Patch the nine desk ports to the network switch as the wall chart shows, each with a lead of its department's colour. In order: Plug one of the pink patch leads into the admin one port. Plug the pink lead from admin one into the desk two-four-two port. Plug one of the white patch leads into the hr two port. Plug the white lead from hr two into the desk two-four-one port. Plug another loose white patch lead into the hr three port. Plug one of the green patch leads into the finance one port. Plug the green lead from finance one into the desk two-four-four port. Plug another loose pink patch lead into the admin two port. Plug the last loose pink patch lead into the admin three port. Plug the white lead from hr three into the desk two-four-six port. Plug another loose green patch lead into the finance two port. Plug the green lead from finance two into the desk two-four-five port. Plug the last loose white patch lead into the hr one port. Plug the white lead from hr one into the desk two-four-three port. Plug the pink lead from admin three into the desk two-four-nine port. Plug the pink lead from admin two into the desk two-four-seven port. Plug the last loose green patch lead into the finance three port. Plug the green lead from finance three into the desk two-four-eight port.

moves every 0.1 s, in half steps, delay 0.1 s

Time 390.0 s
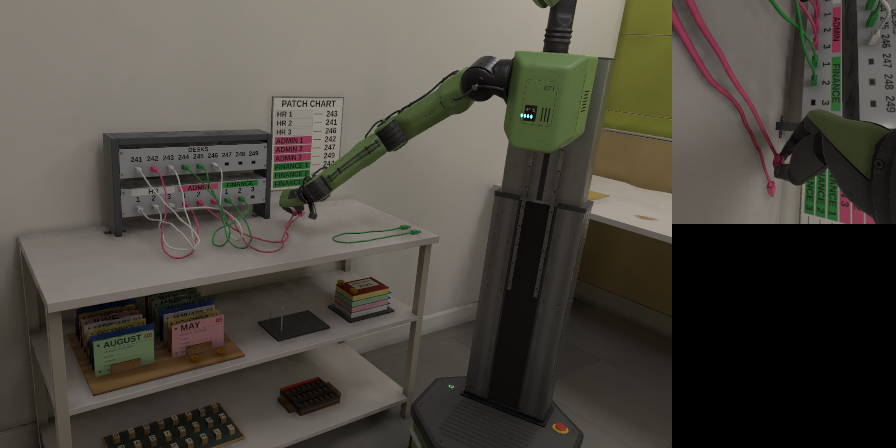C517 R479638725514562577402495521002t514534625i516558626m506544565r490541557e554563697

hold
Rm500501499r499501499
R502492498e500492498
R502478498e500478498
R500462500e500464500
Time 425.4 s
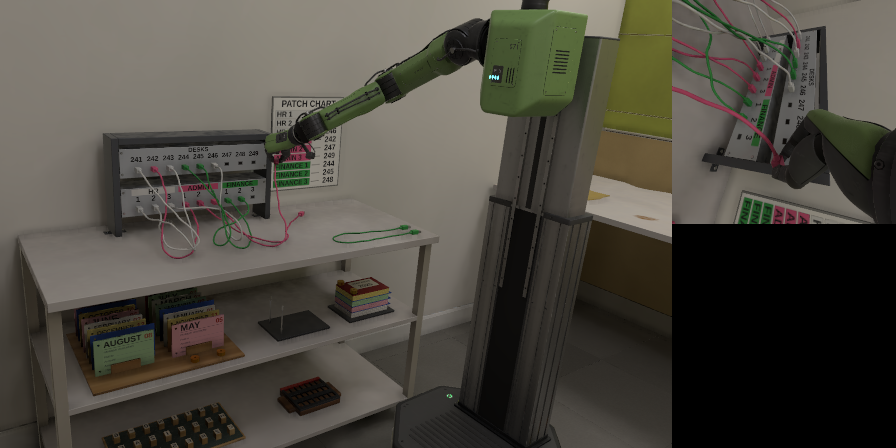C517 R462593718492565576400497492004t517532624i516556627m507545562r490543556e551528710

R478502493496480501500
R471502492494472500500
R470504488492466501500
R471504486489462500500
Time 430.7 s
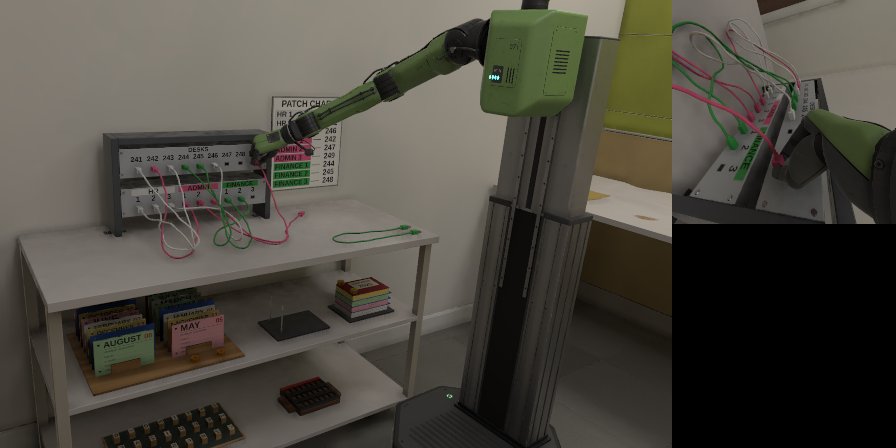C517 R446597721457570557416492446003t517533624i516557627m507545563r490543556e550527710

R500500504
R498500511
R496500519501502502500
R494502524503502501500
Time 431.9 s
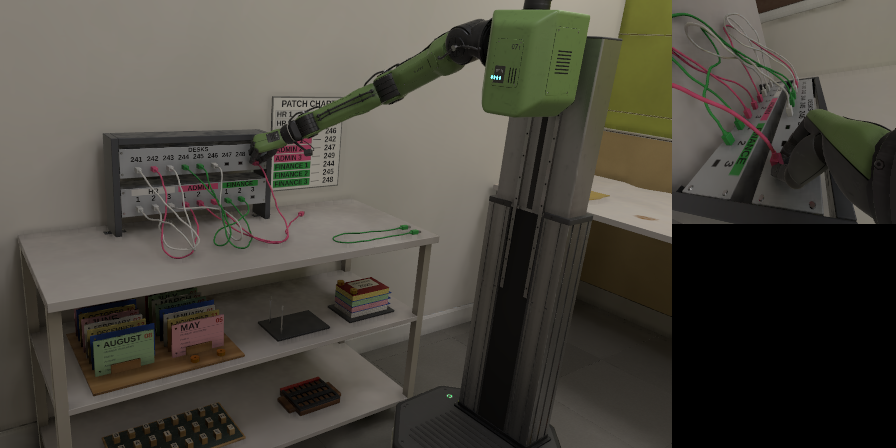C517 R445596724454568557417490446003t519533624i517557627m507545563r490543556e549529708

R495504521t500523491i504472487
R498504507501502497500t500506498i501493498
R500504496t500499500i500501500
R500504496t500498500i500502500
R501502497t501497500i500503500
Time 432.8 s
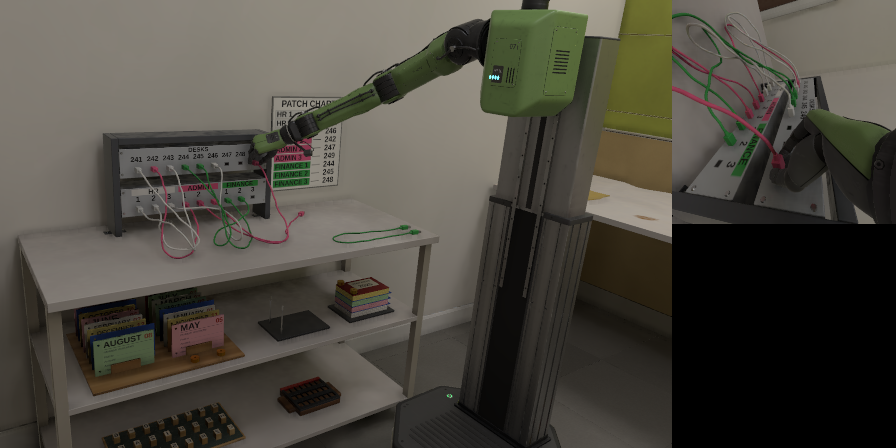C517 R445597723456569558416491447015t518526624i516567626m507544566r490542559e550529709

Rt498502500i500499500m500500504r500499505
R500500500i500498500r500499505
R501500502m500500502
R504496500t500497500i500502500m500500502
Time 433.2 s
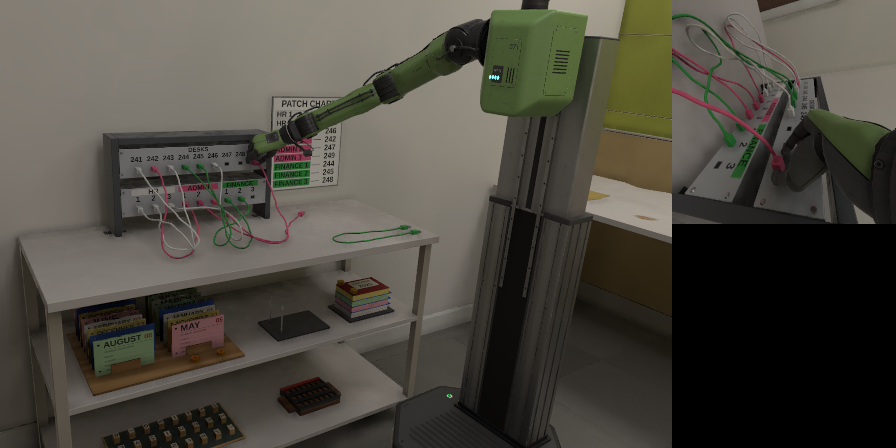C517 R445597723456569558416491446014t516527624i515568625m507543570r490541564e550529709

R509484490499502496500m500500502
R515472479500504494500m500500502
R523466465501504491500m499500502
R532468462503510492500
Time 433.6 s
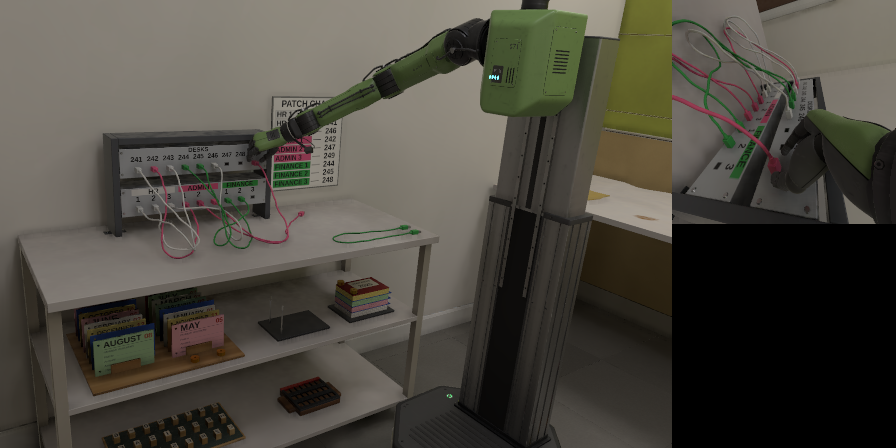C517 R446594721458570558415493448017t515524624i515569625m507543573r490540566e549523711

R543480473509520495500m500500501
R555494492513532499500
R562506517514542503500
R567514534513550506500
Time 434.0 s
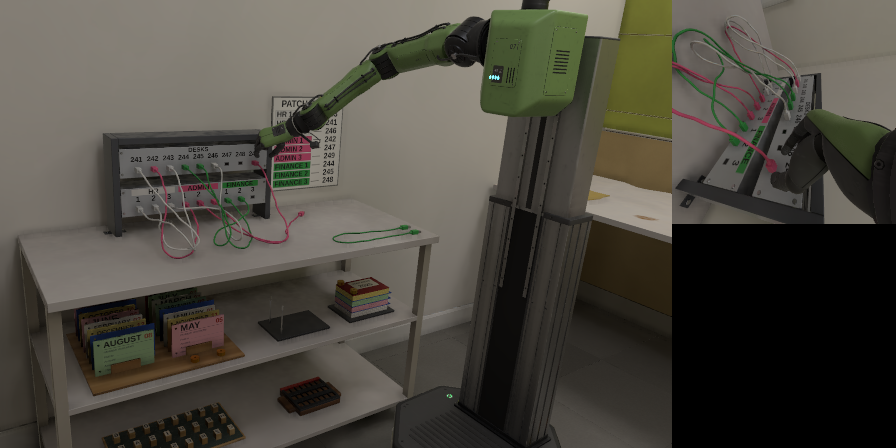C517 R457590716471567569407498463017t515524624i515570626m506543574r490540566e546510714

R567518541511554506500
R562518538508552505500
R553514531507546502500
R542512526506540500500
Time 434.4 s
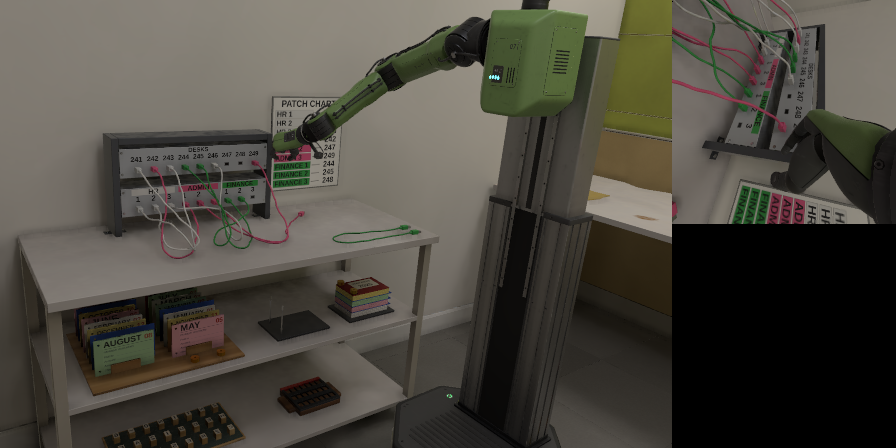C517 R470593724494562579400496495017t515524624i515570626m506543574r490540566e552520714

R534508521504532500500
R525506516503522501500
R514502508
hold
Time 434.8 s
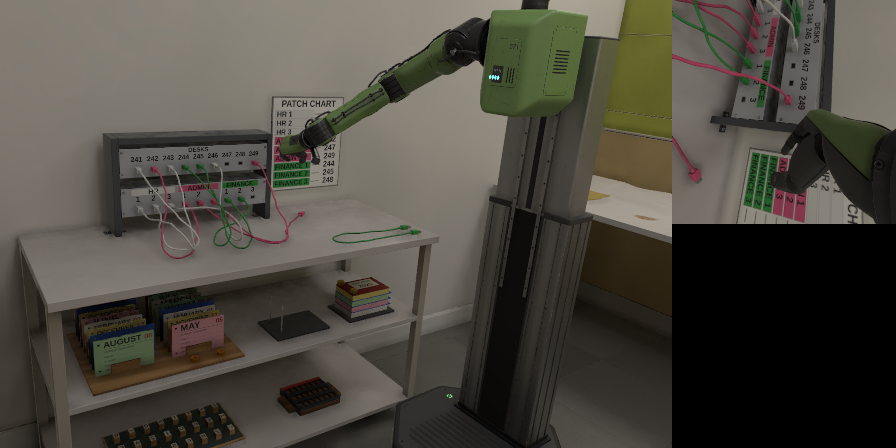C517 R478595728512559580402495519017t515524624i515570626m506543574r490540566e554528712

hold
hold
R502502499
R502508499e500510500
R500522500e499524498
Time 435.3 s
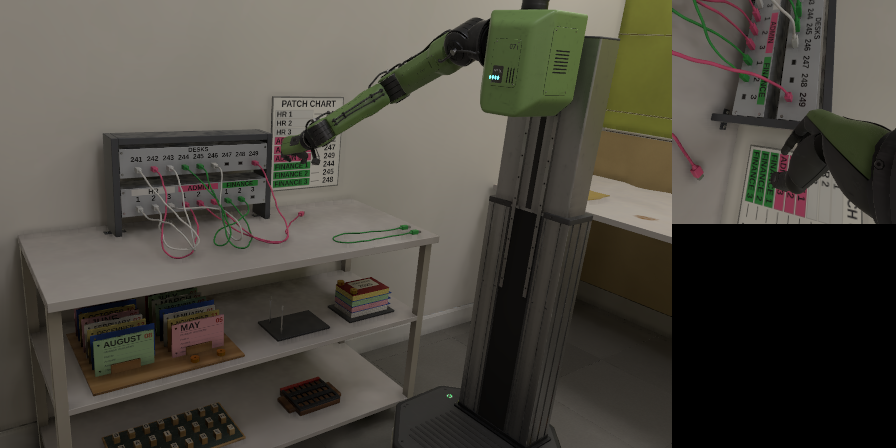C517 R479595728513559580402495520017t515524624i515570626m506543574r490540566e554528712

R500536500e499538498
R499548498e501548497
R499556498e503556497
R499554498e501554497
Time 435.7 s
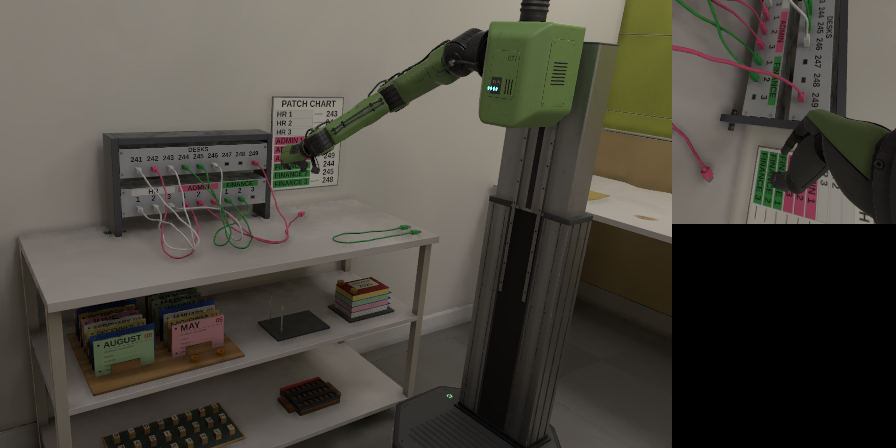C517 R479605728513559579402496520017t515524624i515570626m506543574r490540566e554538712

R500550500e501552497
R500548500503500501500e501550497
R499548498e499548498
R499548498e499548498
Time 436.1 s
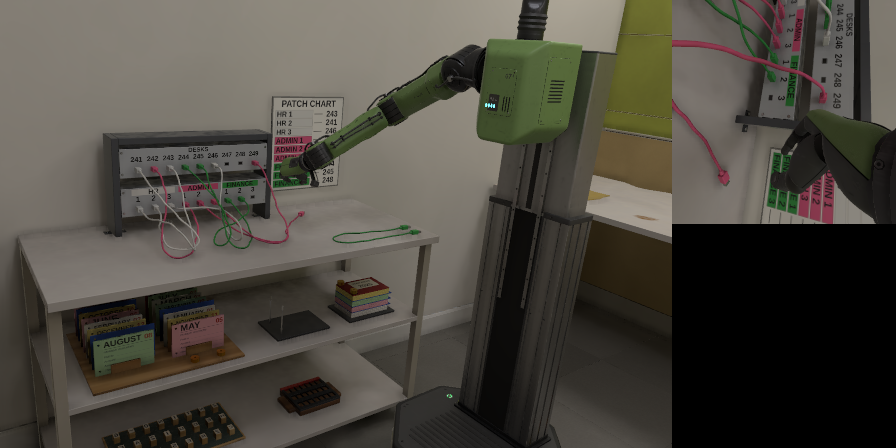C517 R479614728514560579402496520017t515524624i515570626m506543574r490540566e554546711

R499546498e499546498
R500546500e500546500
R499548498e499548498
R499546498e499546498
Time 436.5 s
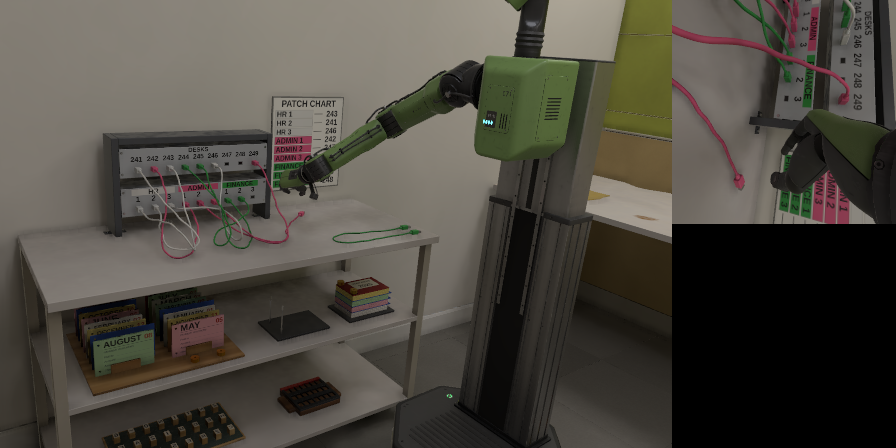C517 R479624728513559579402496520017t515524624i515570626m506543574r490540566e554555711

R499538498e498542501
R500522500e498526501
hold
hold
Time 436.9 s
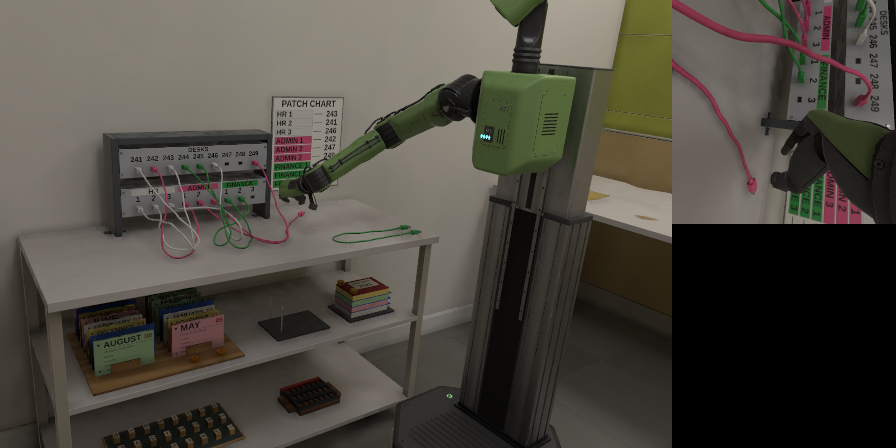C517 R478631728513559580402495520017t515524624i515570626m506543574r490540566e554564712

R501498519502510499500
R500502539504520499500
R502514551502524499500
R508522553499522498500
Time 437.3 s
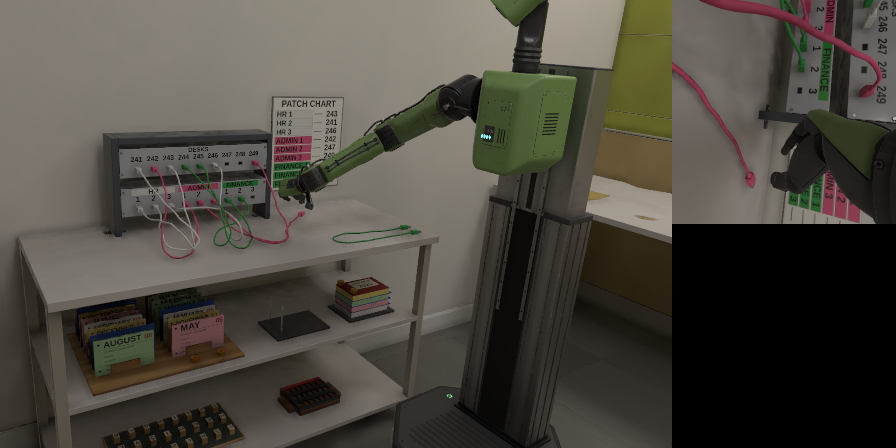C517 R479631733521558579404495529017t515524624i515570626m506543574r490540566e554566710

R511524545499516498500
R510520531
R508512514
R504504505500500500500
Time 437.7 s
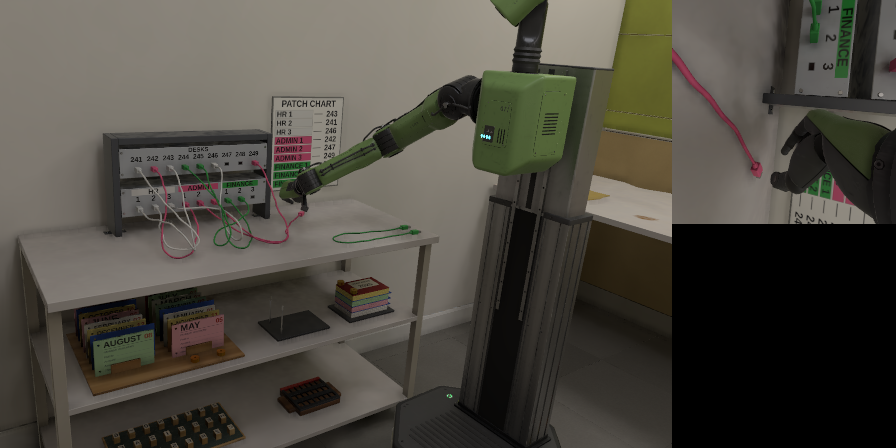C517 R481636742529558576407497538017t515524624i515570626m506543574r490540566e553570707

hold
hold
hold
R504512509498498501500
R507524519496496500500i500499500
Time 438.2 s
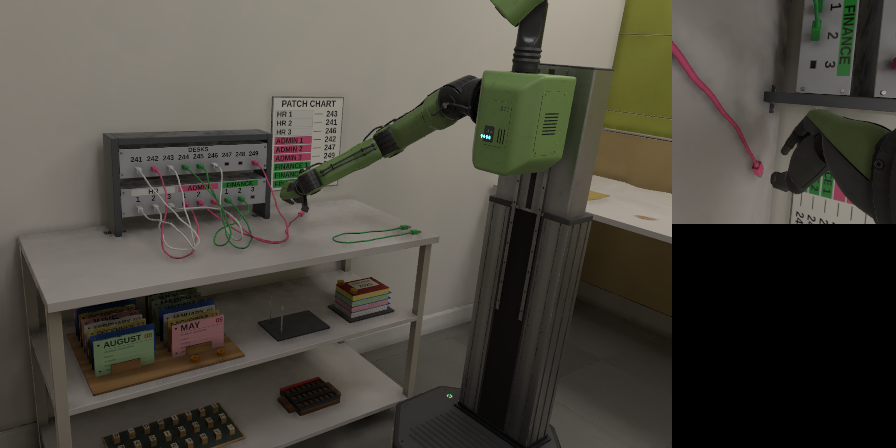C517 R481636742529558576407497537017t515524624i515570626m506543574r490540566e554571707

R511530524496494500500t500504499i500494499m500500499r500500499
R511532524494494500500t500501500i500498500m500500501r499500500
R511530522494496500500t500505499i501495499m500501500r500500499
R508524521496496500500t500500501i500501500r500500501
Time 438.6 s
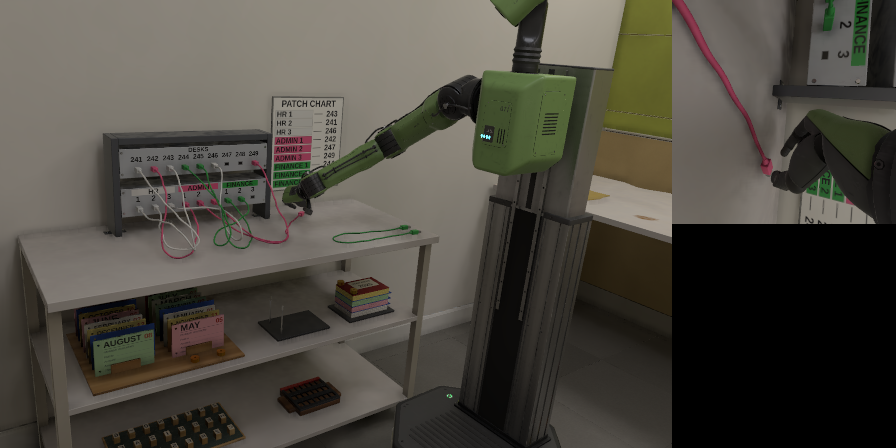C517 R483642746526561575406498534014t516526624i515566625m507543574r490540565e555571708

R506518515496496500500t500502500i500496499r501500500
R504514511t499499501i499502501m500500501r500500501
hold
hold
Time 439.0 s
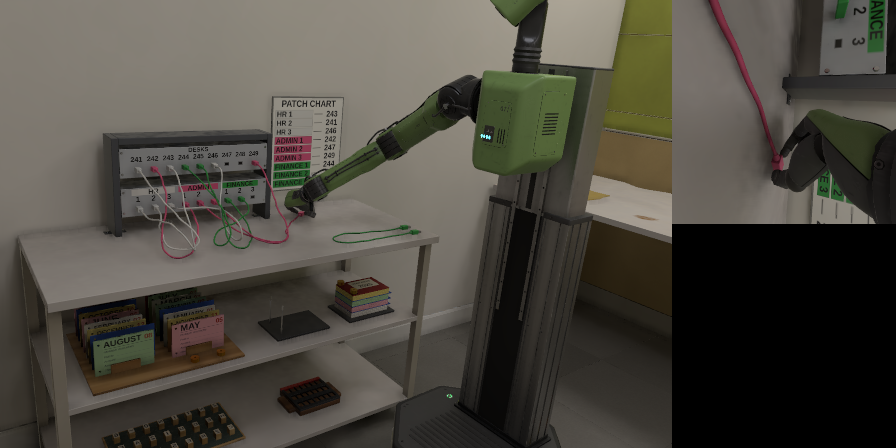C517 R484646750525563574405499532012t515527624i516565625m507544574r490540566e556572708

R499500498
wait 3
Rt500506500i500493500
hold
Rt500506500i501493500
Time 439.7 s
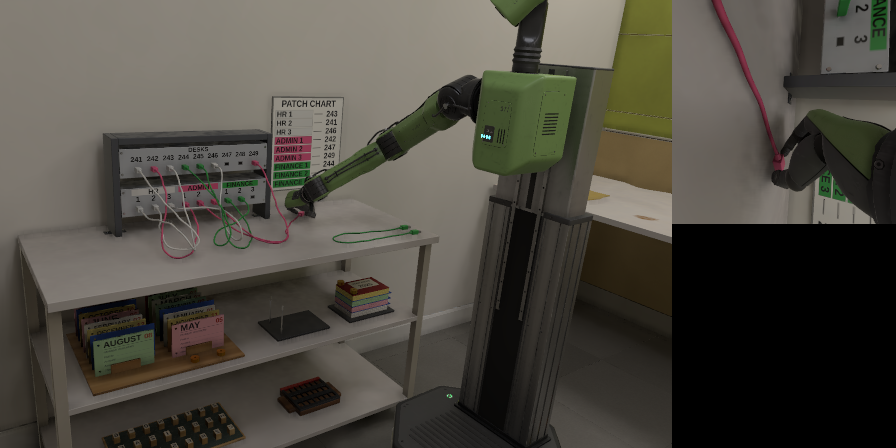C517 R484647750525563574405500532009t515529625i515564626m507544575r490540566e556573707

Rt500505500i501493500
Rt500502499i500496499
Rt502514495i503484494m500500498r500500498
Rt503528488i505473486m500500497r500500497
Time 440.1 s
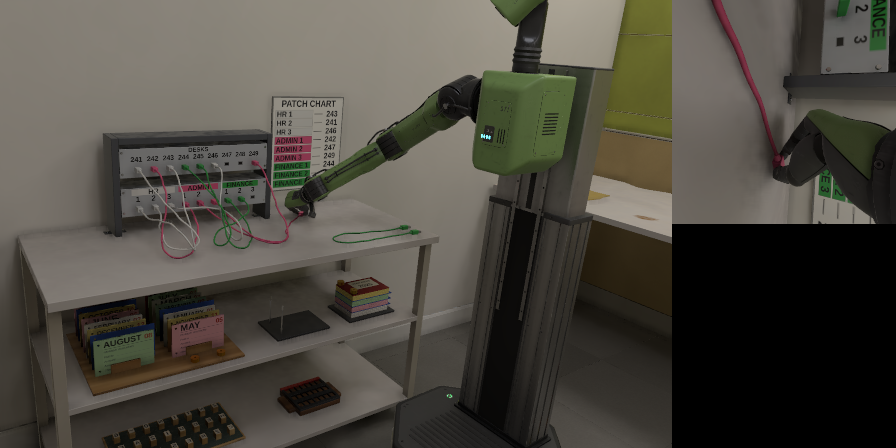C517 R484646750525563574405500532005t515532625i515560627m507544575r490540566e556573708

Rt505536482i507466481m500500497r500500497
Rm500500497r500500497
Rt505535483m500500497r500500497
R499490498503500501500m500500497r500500497
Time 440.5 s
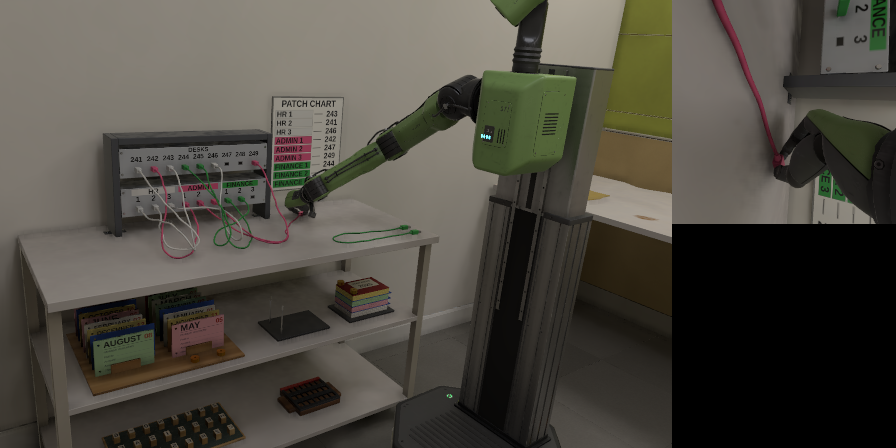C517 R484646750525563574405500532002t515534624i516558625m507544571r490540563e556573708

R499472496506500504500m500500497r500500497
R498460494510500505500
R501460491510500503500m500500497r500501497
R500470494507500502500
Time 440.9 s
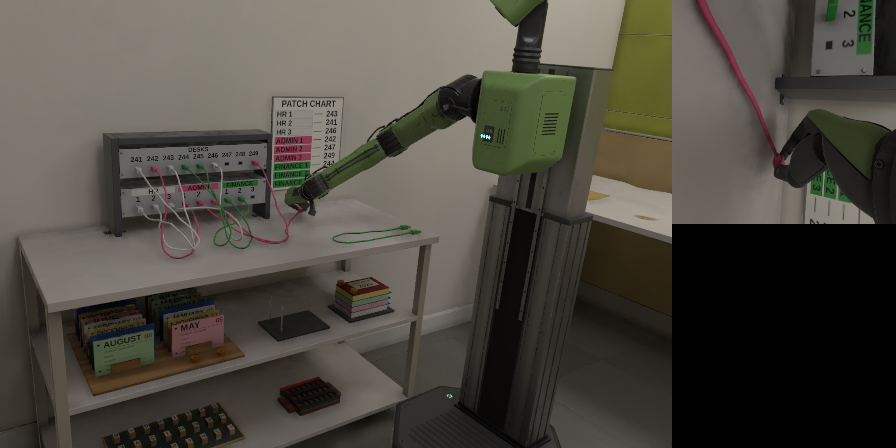C517 R484641749523560577405496532002t514534624i516558625m507544567r490541559e556568710

Rt506535483m500500497
Rm500500497r500501499
R502500499500500500500
hold
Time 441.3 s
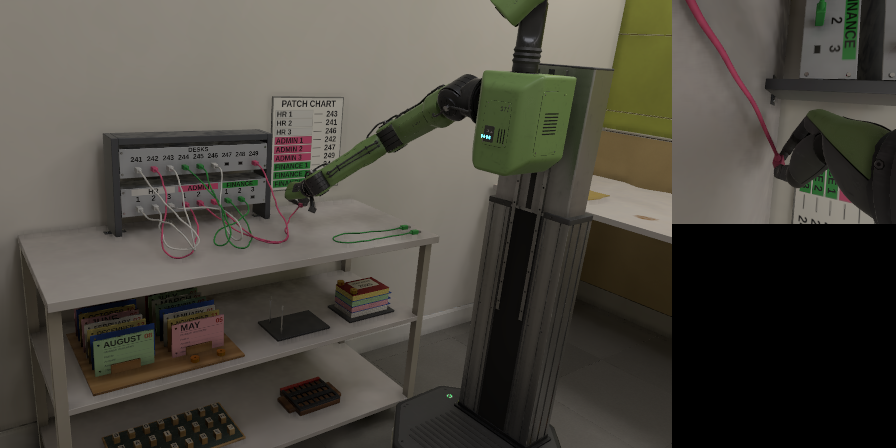C517 R484638749523558578405495532002t514534624i516558625m507544564r490542557e556567711

hold
R498476490506502500500
R497450480515504501500
R497426469522506500500
